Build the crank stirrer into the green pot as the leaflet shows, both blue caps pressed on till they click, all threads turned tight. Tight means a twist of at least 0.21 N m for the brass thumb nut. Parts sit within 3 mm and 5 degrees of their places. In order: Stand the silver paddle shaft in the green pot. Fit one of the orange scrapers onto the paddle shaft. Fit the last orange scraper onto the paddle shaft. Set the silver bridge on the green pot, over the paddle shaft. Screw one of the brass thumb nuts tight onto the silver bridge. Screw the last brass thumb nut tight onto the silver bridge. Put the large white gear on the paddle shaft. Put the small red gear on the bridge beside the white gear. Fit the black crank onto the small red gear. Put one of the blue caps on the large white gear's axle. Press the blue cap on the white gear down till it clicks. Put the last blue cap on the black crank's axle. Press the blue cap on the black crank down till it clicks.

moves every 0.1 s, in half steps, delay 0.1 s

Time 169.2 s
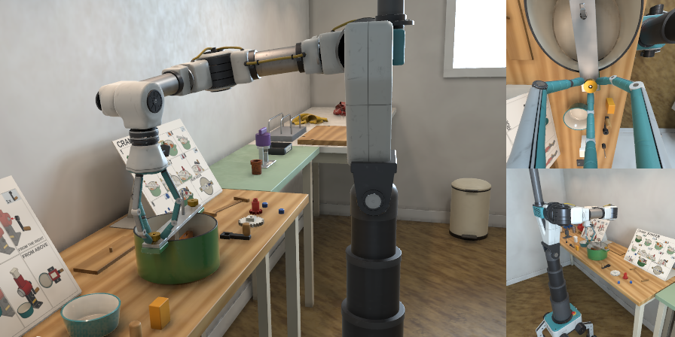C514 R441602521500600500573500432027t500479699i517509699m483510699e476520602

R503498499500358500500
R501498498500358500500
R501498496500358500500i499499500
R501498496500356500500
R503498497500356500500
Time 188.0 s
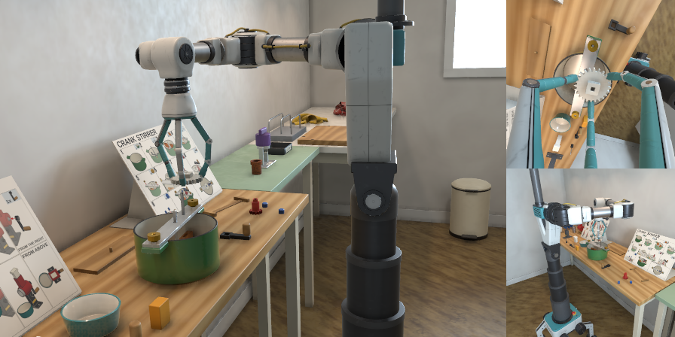C514 R453581559501600498588498452067t500465699i536522699m464522699e493509638

R483572464
R494554483
R498532493
hold
hold
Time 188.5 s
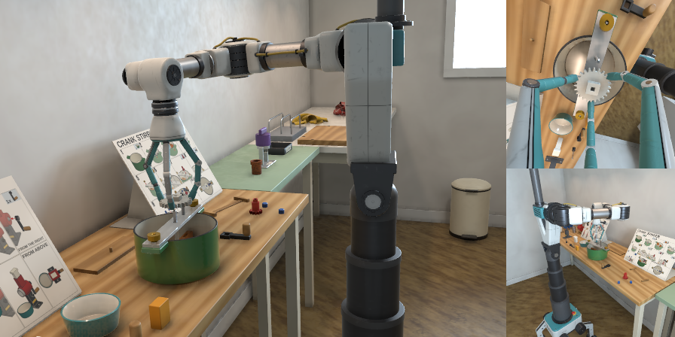C514 R448592551502600498588498452067t500465699i536522699m464522699e488515631

hold
hold
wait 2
R501500498502502501500
R497502497504506501500
R497506497504508501500
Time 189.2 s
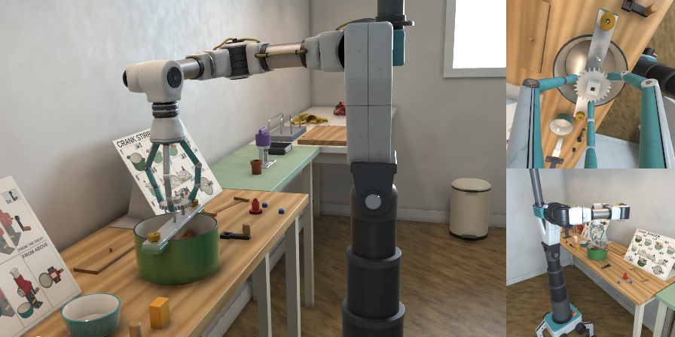C514 R448593551501600498587498452067t500465699i536522699m464522699e488515631

R497510497
R499512497502504501500
R501514498
R501512496
R503512497
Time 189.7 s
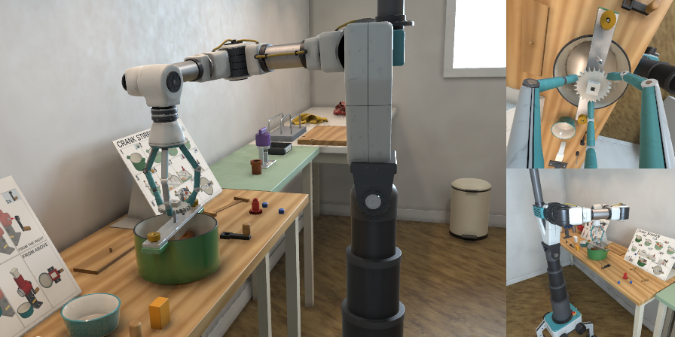C514 R447595551501600500586499449067t500465699i536522699m464522699e487516630

R501512496
R503514499
R501514498
R501512498
R501512496
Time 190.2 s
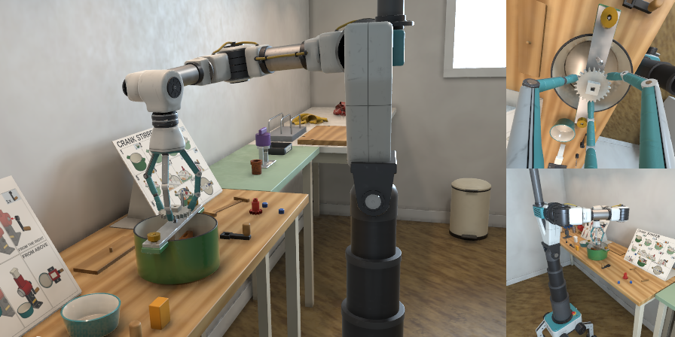C514 R447598551501600500586499449067t500465699i536521699m464522699e487517630

R501512496
R501514496
R501514496
R501512496
R501512496
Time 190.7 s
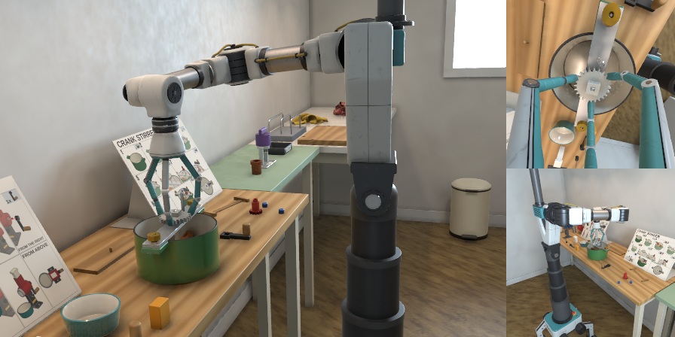C514 R447601551501600500586499449067t500465699i536521699m464522699e487519629

R501510496
hold
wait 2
Rt500518496i477486495m524486495
R503498499t500506499i487492498m513492498
R503494499t500493501i500499500m500499500
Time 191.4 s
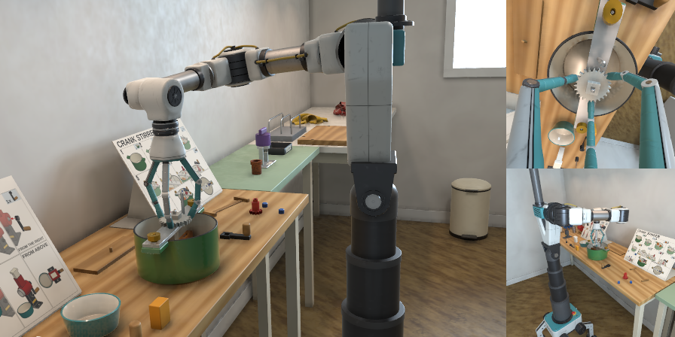C514 R447603551501600499586499449067t500465699i537521699m464522699e488520629

R503486499t500487501i505503501m494502501
R503466499t500488500i505504500m494503500
R505446504i505504500m495504500
R520436533t500499500i502501500m498501500
R535440566e546464568
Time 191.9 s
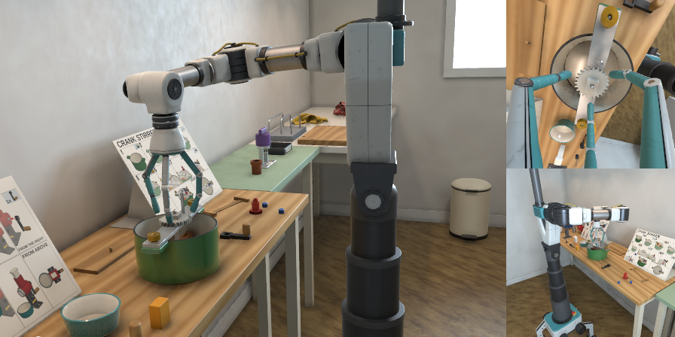C514 R448598551501600500586499449086t500450699i543525699m457525699e488518630

R551466600i499500500m501500500
R560496620m501500500
R567520631
R568530634
R568532634
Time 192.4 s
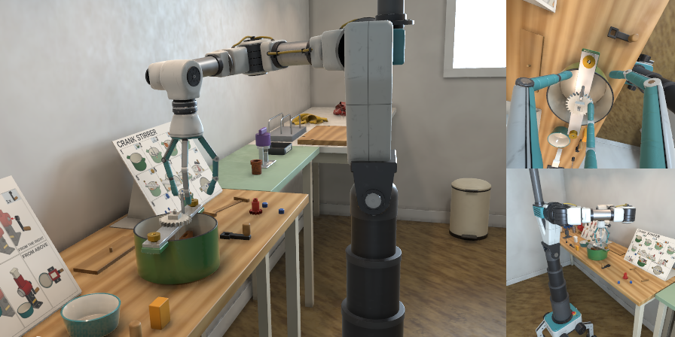C514 R458594572500600499586500449085t500451699i542525699m458525700e501514646

R568534634502500501500
R568534634e636504584
R570534634e641500575
R570536634e642494565
R568534634
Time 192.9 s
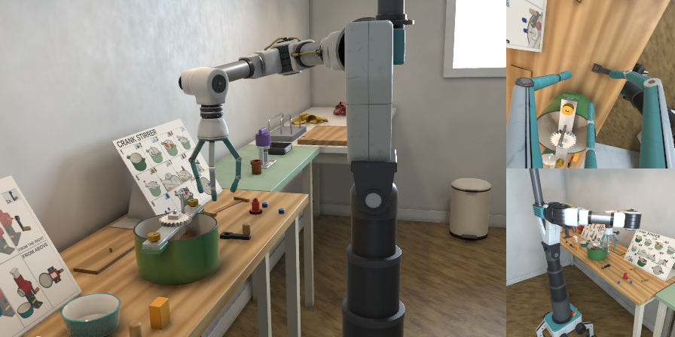C514 R471601599500600500586500449085t500451699i542525699m458524700e526516664

R568534634500502500500
R568534634
R568534634
R568534634
R566532628
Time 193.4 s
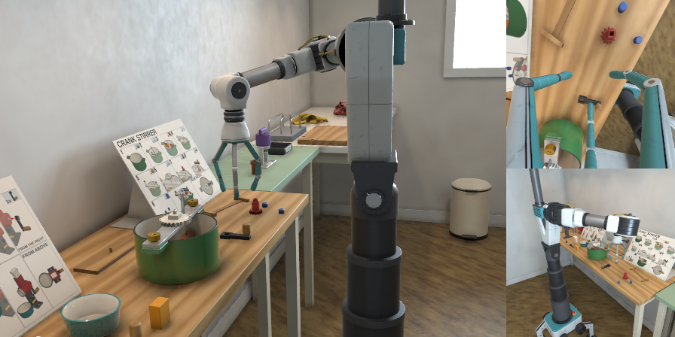C514 R485609626500600499585500448085t500451699i542525699m458524700e554515673

R561530618
R550524595
R536516571
R523508542
hold
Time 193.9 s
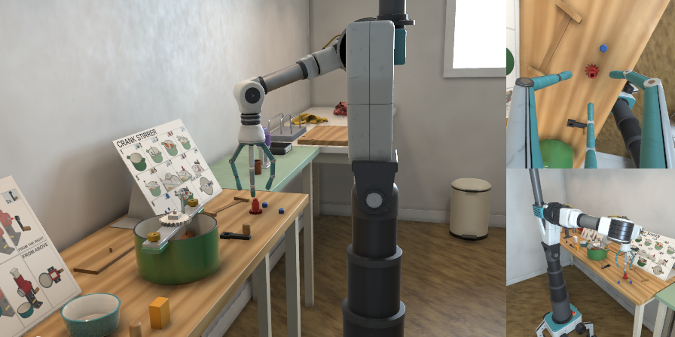C514 R495614646500600499585500448085t500451699i542525699m458524700e574514674

R504500506
hold
hold
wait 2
R501514498t500506500i495497500m505497500
R501530498502500501500t500511500i490494500m510494500
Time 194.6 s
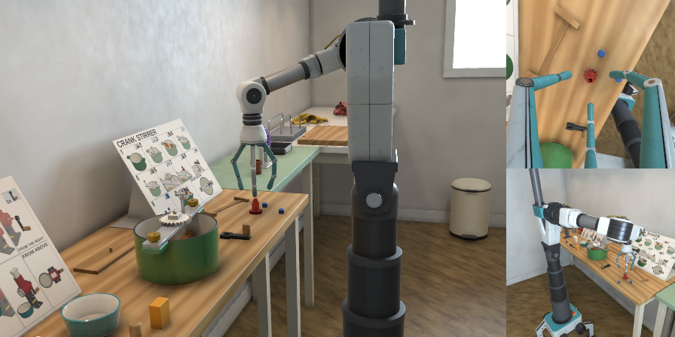C514 R496615648500600500585500448085t500451699i542525699m458524700e576513673

R501550498t500512500i490494500m510494500
R501558498503498499500t500512500i490494500m510494500
R501552498t500512500i490494500m511494500
R501542498t500503499i496497499m504497499
R501524496t500509498i488493497m512493497
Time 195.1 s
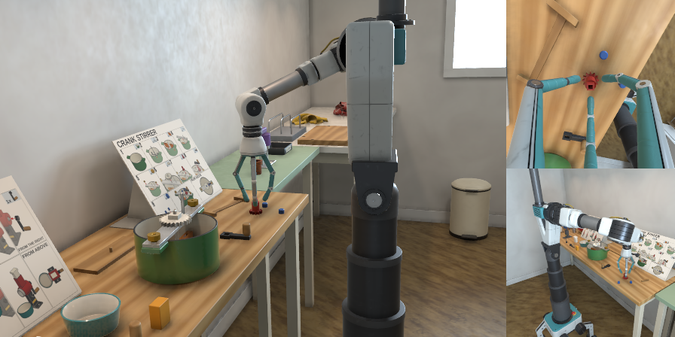C514 R496625648500600501586500448046t500471699i526515700m474515700e573515673

Rt500502500i497498500m502499500
Rt500505499i494497499m506497499
Rt500498501i503502501m497502501
Ri502501501m498501501
hold
hold
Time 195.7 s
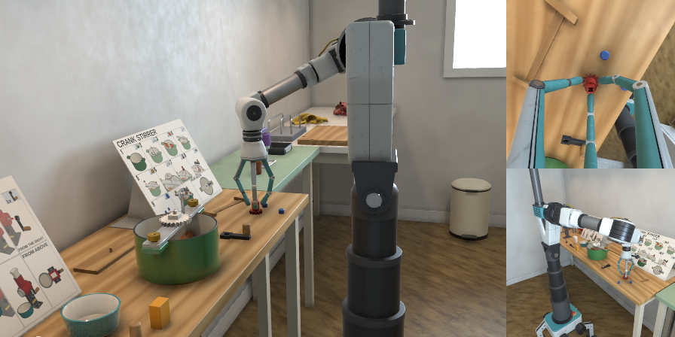C514 R496627648500600501586500449038t500474699i522513699m478513699e572516673

Rt500504500i496498500m504498500
hold
Rt500504500i496498500m504497500
Rt500504500i496498500m504498500
Rt500504500i496498500m504498500
Rt500504500i496498500m504498500
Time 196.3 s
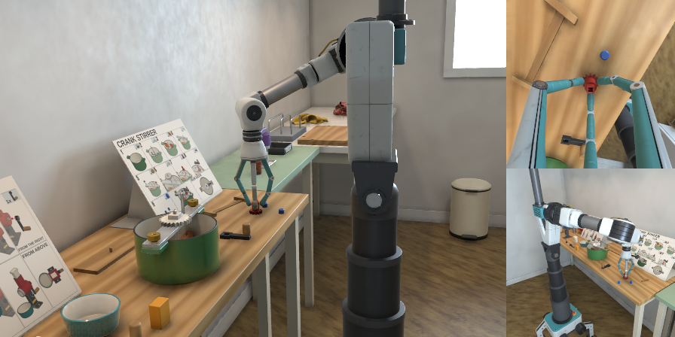C514 R496627648500600501586500449028t500479699i518510699m483510699e572516673

Rt500504500i496498500m504498500
Rt500504500i496497500m504497500
Rt500503499i496497498m505497498
Rt500510496i487492494m514492494
Rt500517493i478487490m522487490
Rt500519493i477486490m523487490
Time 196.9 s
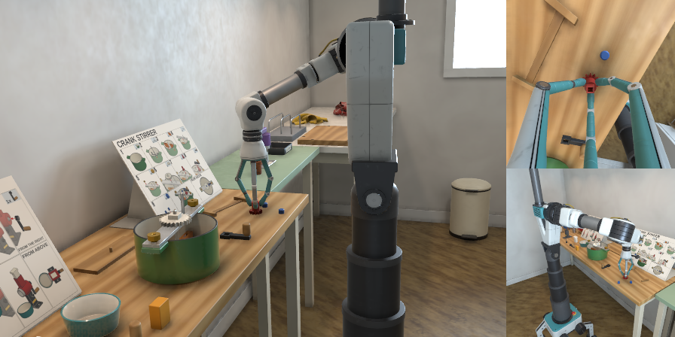C514 R496627648500600501586500449020t500483699i514508699m487508699e572516673

Rm522487490
Rt500517494i478485490
R501486498i478484490
R499464496
R494436483500502500500
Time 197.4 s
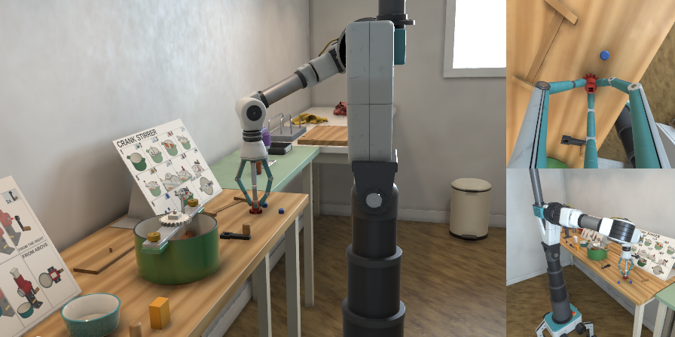C514 R496627648500600501586500449018t500484698i513509699m488508699e572516673

R484410462
R471402434500506500500
R455408409500508500500e444490501
R445422388498508499500m520486491e416494497
R440430378499508497500e398492495
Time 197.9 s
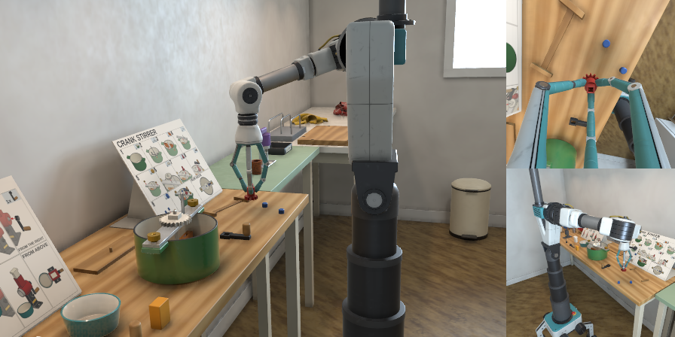C514 R491612640500600501584500446018t500484698i513509699m488508699e569514674

R440436374499510497500
R439436371501510498500
R439438371500510500500
R439438371500510500500
R439438371498510499500
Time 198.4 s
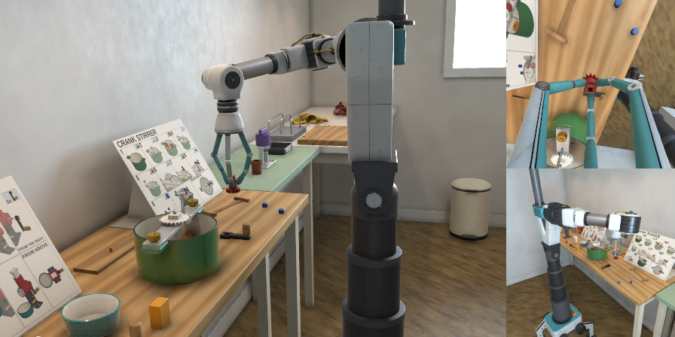C514 R479599617501600500581499441018t500484698i513509699m488507699e546513671

R439438371498510499500e374486448
R439440371498510499500i479483490e377482440
R439438369500510500500e378480432
R439438369500510500500e383478425
R439440369500508500500e387476418
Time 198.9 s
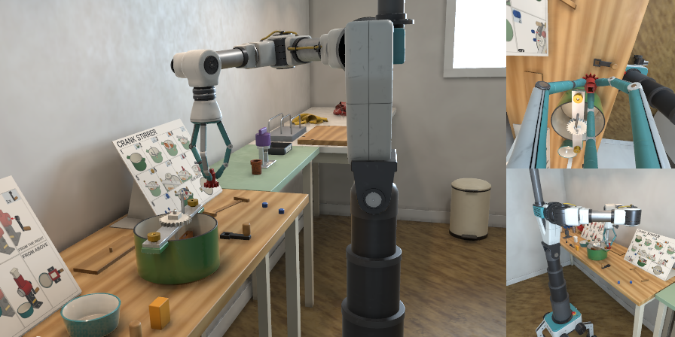C514 R466588592502600500577499436018t500484698i513508699m488507699e520510661

R440444374498508499500
R443454381498508499500
R455476403500508500500
R470504431
R484520462
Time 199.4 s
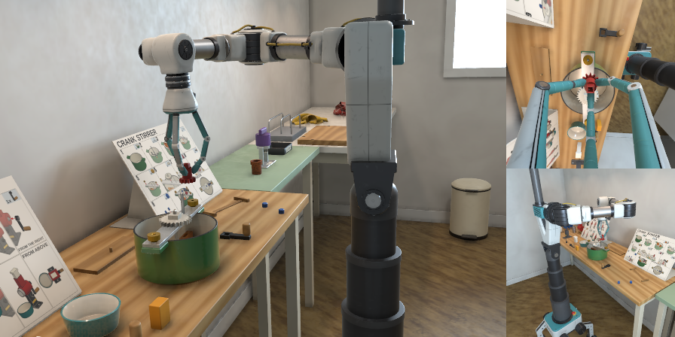C514 R454578568503600499573498431018t500484698i513508699m488507699e498506644

R495518483
hold
hold
hold
hold
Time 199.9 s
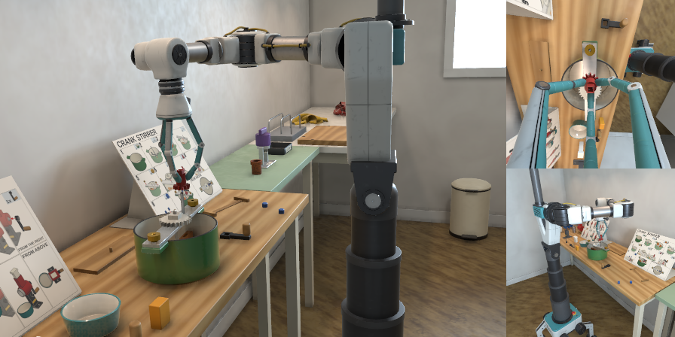C514 R451581564502600500572498430018t500484698i513508699m488507699e495508640

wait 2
R501500496
R502506494502496501500
R502510494
R502512494502496501500
R501512496
R503512497
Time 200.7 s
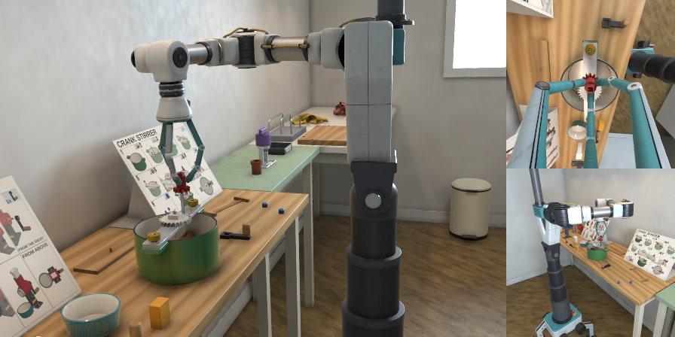C514 R451583564502600500573499432018t500484698i513508699m488507699e495508640

R503514499i479482490
R503514497
R501514498
R501514496
R501514496i478484489m519486491
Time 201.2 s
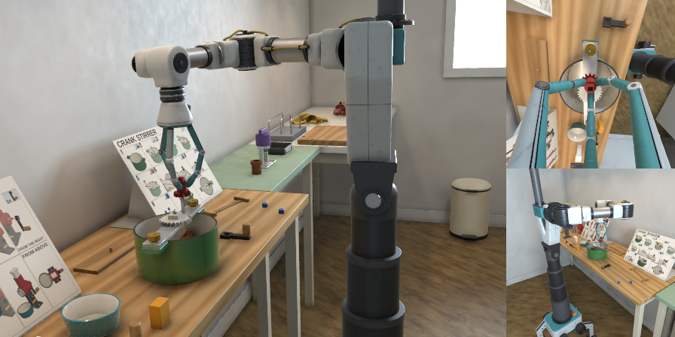C514 R452586564502600500573499432018t500483698i514507699m489507698e495510640

R503514497
R503512499
R501512498
R501512498
R501514498
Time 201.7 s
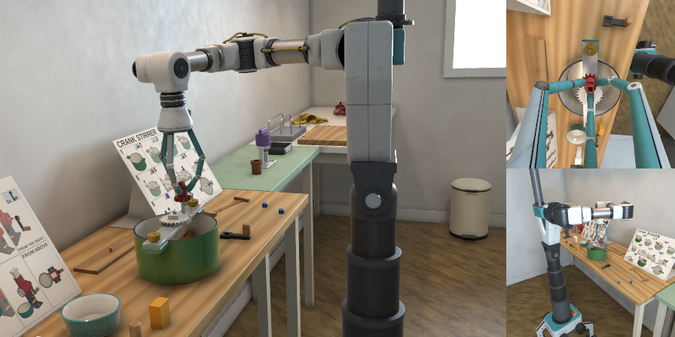C514 R452589564502600500573499432018t500483698i514507698m488507698e495511640

R503514497
R503514497
R503514497
R501514498
R501514498
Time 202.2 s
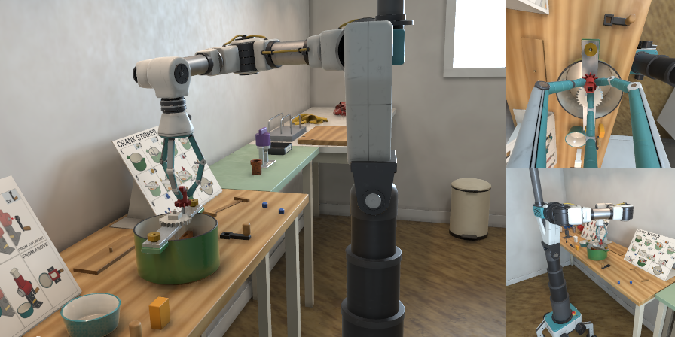C514 R452592564502600500573499432018t500483698i514507698m488507698e495513640

R501512498
R501512496
R501512496
R501514496
R503514499t501518494i479483490m518486492
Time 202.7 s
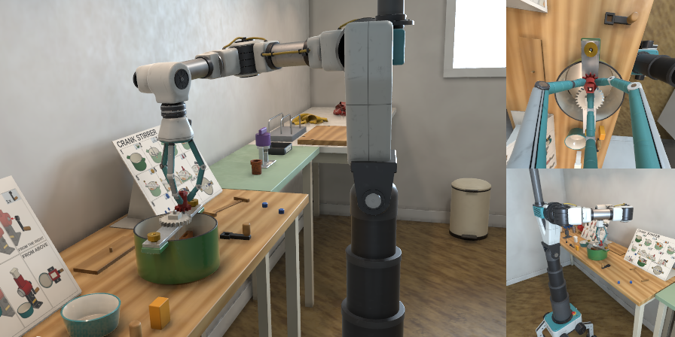C514 R451595564502600501573499432018t500483698i514507698m488507698e495514639

R503514499
R503514499
R503512497
R501508496
hold
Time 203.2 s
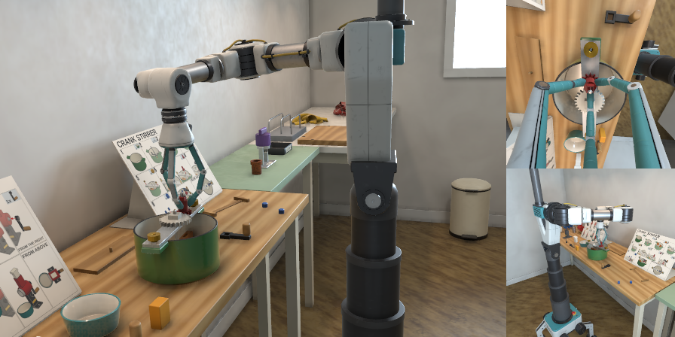C514 R452598564502600500573499432018t500483698i513507698m488506699e495516639

R501502498
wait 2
R503500499t501513496i485488493m513491494
R503498499t500504499i496496499m504497499
R503494499t500499500i501500500m499500500
R501488498t500499500i501501500m499501500
R501470496t500499500i501501500m499501500
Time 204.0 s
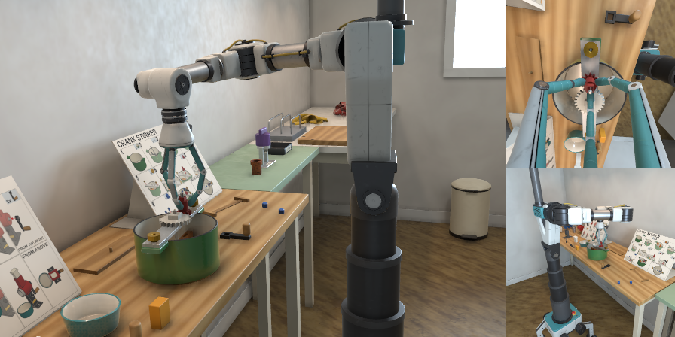C514 R452598564502600500573499432020t500482699i514508699m487507699e495516639

R503450499t500498500i502501500m498501500
R513430511500494500500t500493500i506503500m493504500e513460517
R523422530500488500500t500489500i510506500m489507500
R540450559500478500500t500492500
R555490582500472500500m494503500
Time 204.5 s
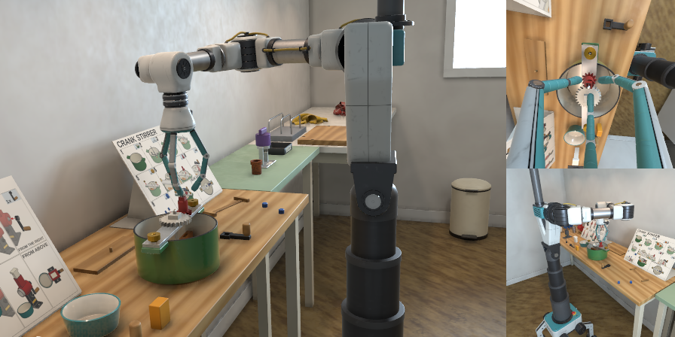C514 R453587566502600501576499435041t500471699i523513699m477513699e496511641

R564530598500466500500m498501500
R569550604499464502500
R567564601499464502500
R564574594499466502500
R557590583500470500500t500500501
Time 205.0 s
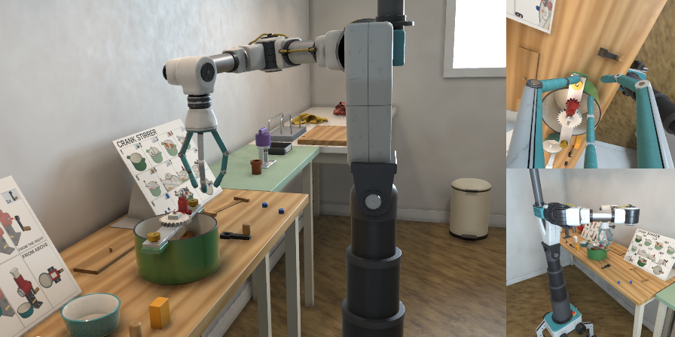C514 R465594586500600500589500454047t500470699i526515699m474515699e513513657

R547602568500474500500e579532541
R536608552500480500500
R526604533
R515586518502492501500
R508566507
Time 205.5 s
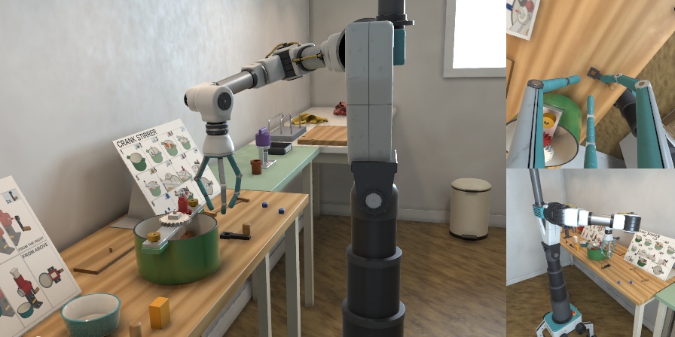C514 R473614598500600500594499467047t500470700i526515699m474515699e527519664

R504540501
hold
hold
hold
hold
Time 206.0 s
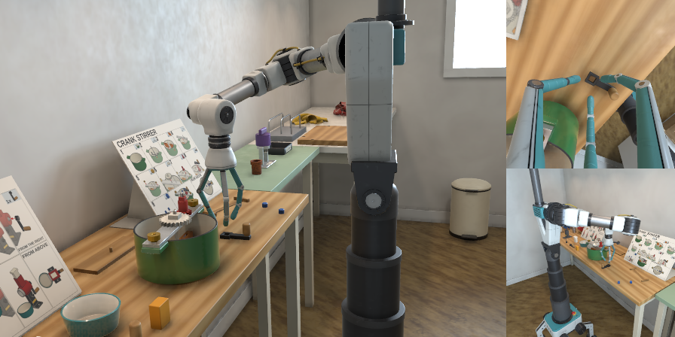C514 R474621598500600500595500468047t500470700i526515699m474515699e528523664

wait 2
R503512499
R505528498
R505544498
R505550498
R503546499
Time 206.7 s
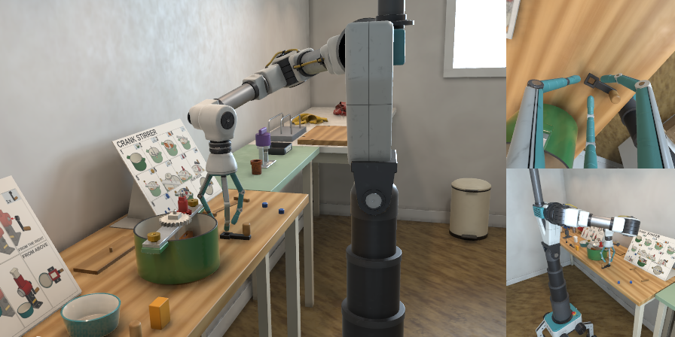C514 R474626598500600500595500468047t500470700i526515699m474515699e527525663

R503536499
R503524497
R501512496499498502500
hold
hold
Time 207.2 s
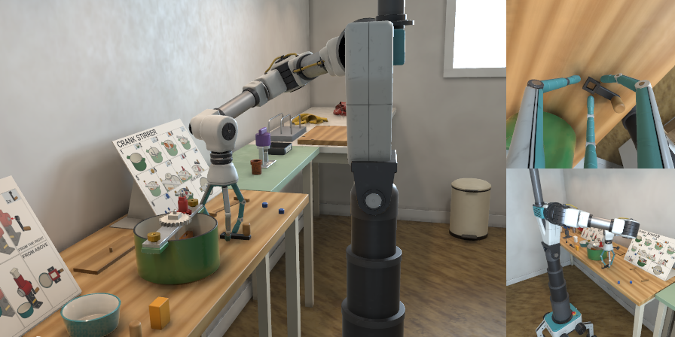C514 R475632598500600500595500469047t500470700i526515699m474515699e527528663

R503498499500500500500
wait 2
Rt500506500i496498501m504498501
hold
Rt500506500i496498500m504498500
Rt500506500i495497500m505497500
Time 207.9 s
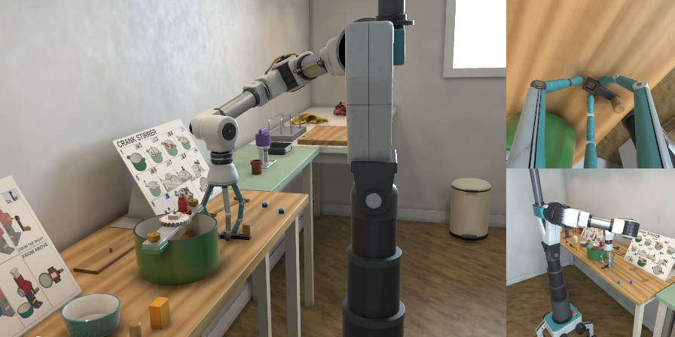C514 R475632599500600500595500469039t500475700i523513700m477513700e527528663

Rt500506500i495497500m505497500
Rt500506500i495497500m505497500
Rt500506500i499499500m501499500
Rt500504499i494497498m506497498
Rt500510496i484491494m516491494
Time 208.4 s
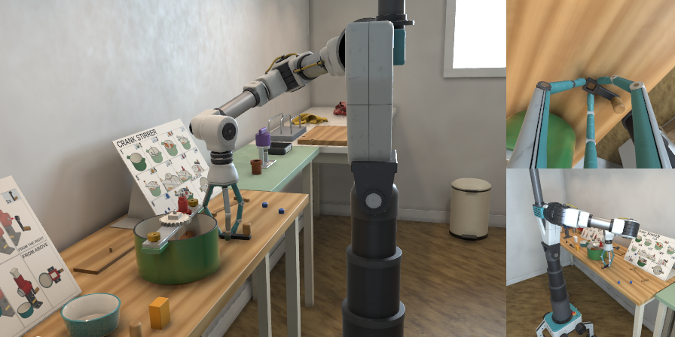C514 R475632599500600500595500469028t500483700i519511700m480511700e527528663

Rt500516493i476486490m525486490
Rt500517493i474486489m526486489
Rm526487490
R501486496
R501464496t500515495i474487490e506482507
R499432496500496500500i474488490e507468509
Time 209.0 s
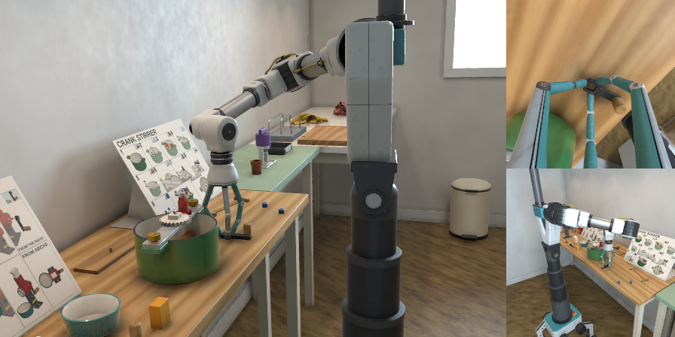C514 R475632599500600500595500469023t500486698i517509699m482510699e527528663

R497400490500492500500e507454511
R492378482500480500500e501448509
R484364473500466500500e490444503
R478368462502452501500
R474382450502438501500
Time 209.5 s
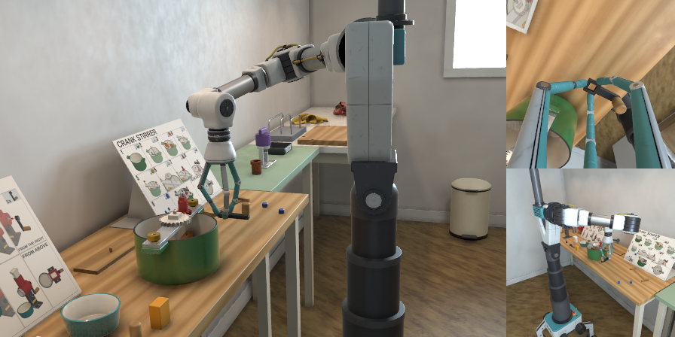C514 R473614597500600500597500477023t500486698i517510699m482510699e527520664

R469402444502428501500t500514495m527488490
R466420441502424501500
R464432440502422501500
R464440440502422501500i473489490
R465442438502420501500
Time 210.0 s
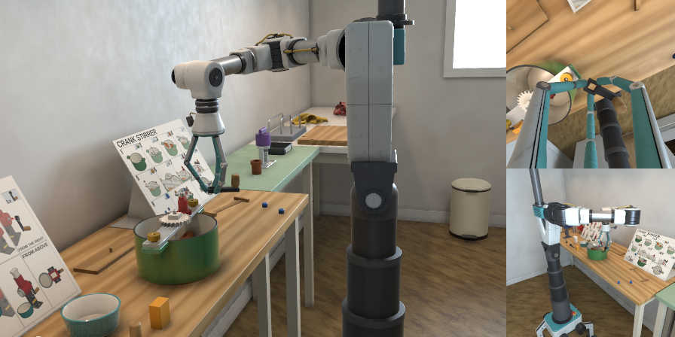C514 R467595587499600500597501523023t500486698i517510699m482510699e517512659

R465444438502420501500e448470462
R465444438502420501500
R464444440502422501500
R465444438502422501500t500513496m528488489
R466448441502422501500
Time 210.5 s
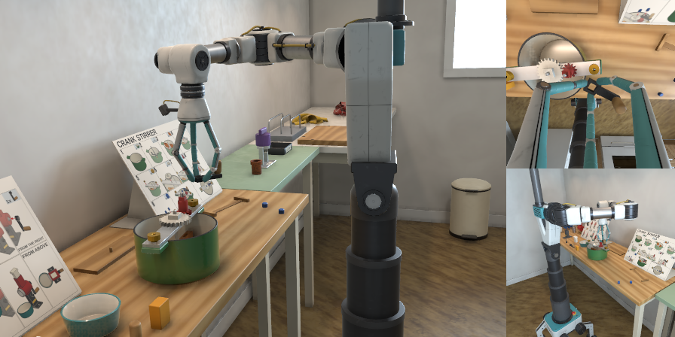C514 R459584576498600501571501570023t500486698i517510699m482510699e505507651

R468468442501426503500
R472502449501434503500
R478530460502448501500
R487546476502468501500i472489489m528489489
R494542487
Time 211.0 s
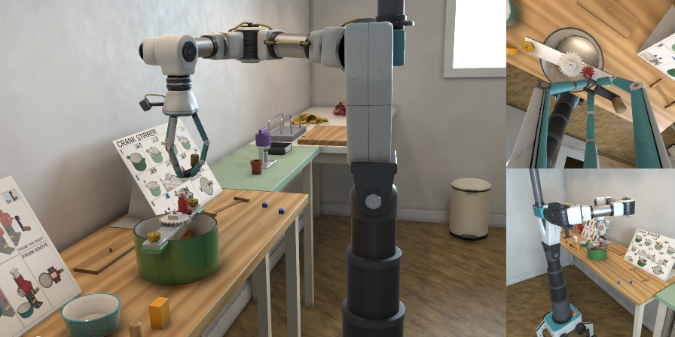C514 R453580565497600501531500595023t500486698i517510699m482510699e497505642

R500526494
R501512496499498502500i473490490m528490490
hold
hold
hold
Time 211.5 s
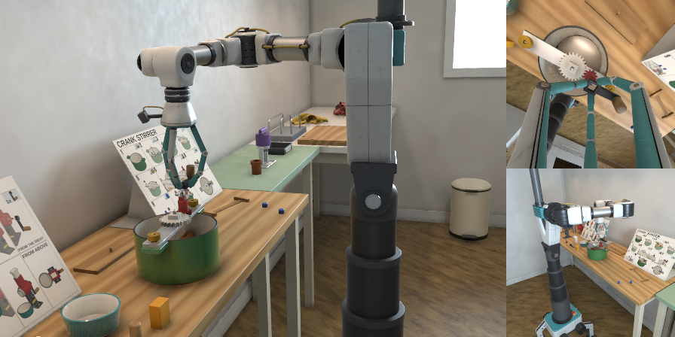C514 R452586564497600501524500597023t500487698i517511699m482511699e496508641

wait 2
R501498496503500499500
R500498494506500496500
R497500490509500493500t500511496i472491489m528490489
R496502488510498491500
R495504490509498493500
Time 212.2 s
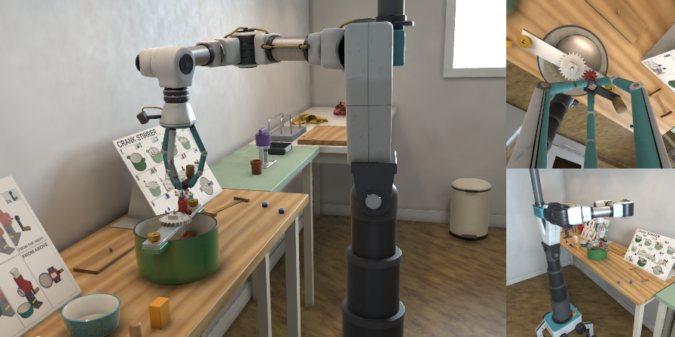C514 R451586564498600503524498597023t500487698i517511699m482511699e494508639

R499508491508500495500
R500510494505500498500
R501512496
R501514496
R501514498t500510497m529490489
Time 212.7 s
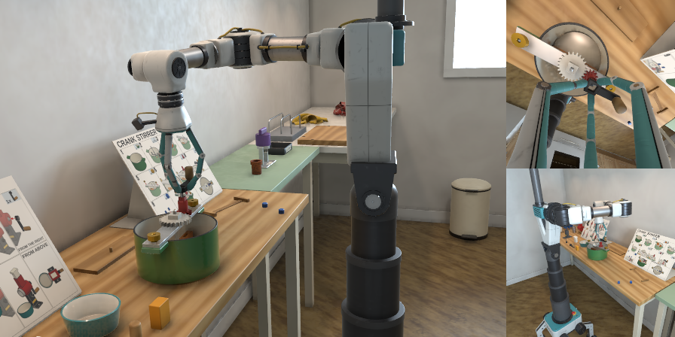C514 R451588563502600507523492597023t500487698i517511699m482511699e491508635

R501514498
R501512496
R503514497
R503514497
R503514499
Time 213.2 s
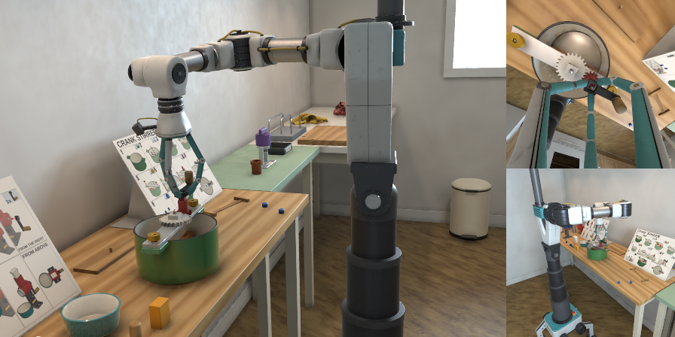C514 R451591563502600507523492597024t500487698i517511699m482511699e491510635

R501514498
R501512498
hold
Rt500509497i471491489
hold
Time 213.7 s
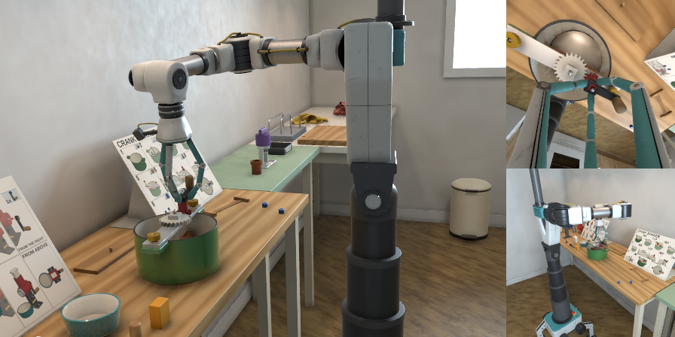C514 R451594563502600507523492597023t500487698i517511699m482511699e491511635

hold
Rt500505499i484495495m517495495
R501496496t500501500i498499500m502499500
R501492496t500499500i501500500m499500500
R501486496t500498500i501501500m499501500
R503466499t500498500i501501500m499501500
R504444501t500497500i501501500m499501500e505466508
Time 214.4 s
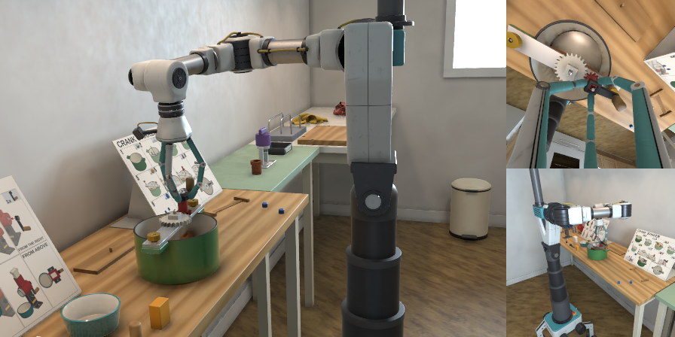C514 R451593563502600507523492597029t500485698i519512700m480512700e491511635

R513412511t500492501i504502500m496502500
R525394526t500492501i503501500m497501500
R548408554t500494501m499500500
R568442582498500499500t500497501
R583488600
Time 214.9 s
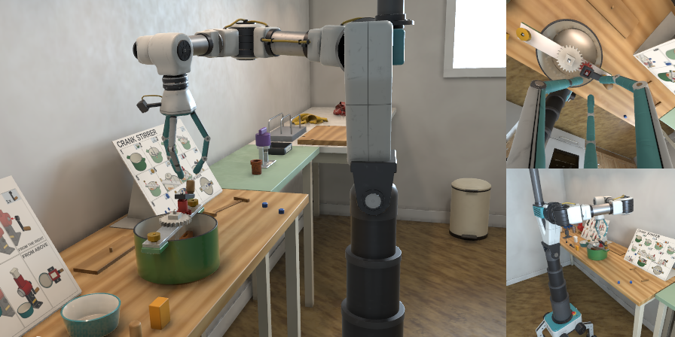C514 R455577568502600507523492597039t500475699i523514700m477514700e495502639

R586526608498500499500t500499500
R588552609498500499500
R587564606498500499500
R585566606
R587568606498500499500e645528576
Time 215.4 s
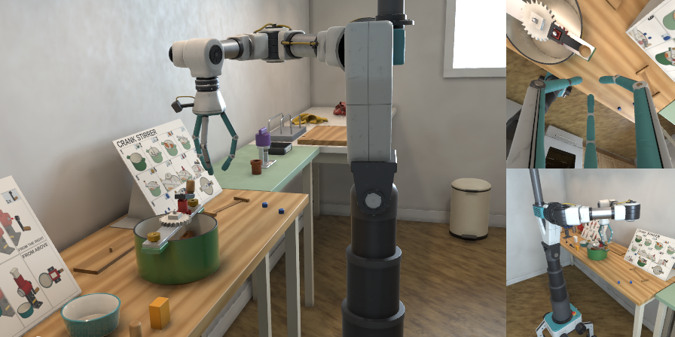C514 R472583590501600505523495597040t500474699i523514700m477514700e516506658

R585570606497500501500e652524566
R587570606
R587570606497500501500
R587568606
R585568606498502499500
